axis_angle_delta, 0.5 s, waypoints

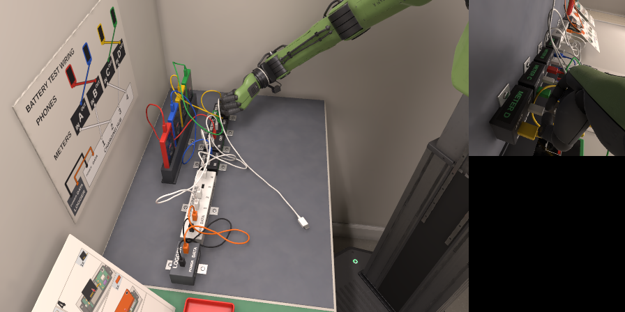R 290 -606 60, 73 -54 -41, 60 80 1, 0, tips 17 37 106, 19 57 107, 6 43 70, -10 40 64. Base. Camera 704 237 824, -33 -60 -73, -87 49 0

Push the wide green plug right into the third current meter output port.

position: -1.4 1.1 0.5; rotation: 0.13 0.22 0.97 3.3; gripper: 0.2; thumb: 0.0 -0.2 0.0; index: -0.1 0.3 0.0; middle: 0.0 0.1 0.3; ring: 0.0 0.0 0.1
